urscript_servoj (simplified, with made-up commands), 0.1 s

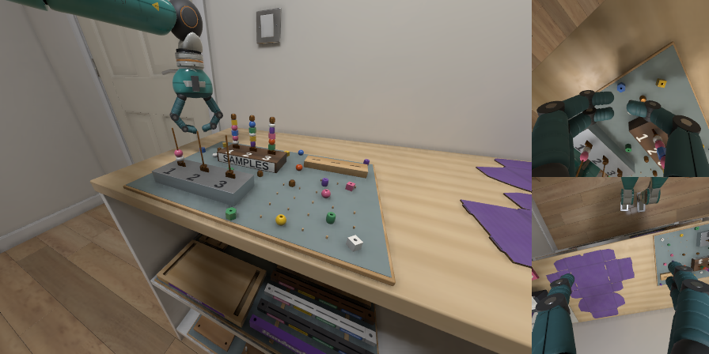R joints 134 73 -67 108 127 -110 -16, 371 -171 387, 0 0 -100, 0 100 0, 126, tips 0 -75 146, 12 74 147, -12 74 147. L joints 65 88 -49 90 -88 86 -9, 476 468 66, -5 1 -100, 88 -47 -5, 15, tips 0 16 129, 12 -16 130, -12 -15 131. Torso joints 431. Base. Head 34 29. Camera 178 51 192, 73 49 -48, 56 -83 0
right: servoj([2.3361, 1.2724, -1.1622, 1.8799, 2.2246, -1.9133, -0.2829])
right: rq_move(0)
right: set_thumb([0.000, -0.075, 0.146])
right: set_index([0.012, 0.074, 0.147])
right: set_middle([-0.012, 0.074, 0.147])
left: servoj([1.1324, 1.5320, -0.8477, 1.5651, -1.5277, 1.5047, -0.1578])
left: rq_move(225)
left: set_thumb([0.000, 0.016, 0.129])
left: set_index([0.012, -0.016, 0.130])
left: set_middle([-0.012, -0.015, 0.131])
set_torso([0.431])
set_base([0.000, 0.000, 0.0000])
set_head([0.5928, 0.5037])

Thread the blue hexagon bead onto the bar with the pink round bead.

left: servoj([1.1019, 1.5130, -0.8605, 1.5630, -1.5544, 1.4592, -0.1519])
left: rq_move(226)
left: set_middle([-0.012, -0.015, 0.130])
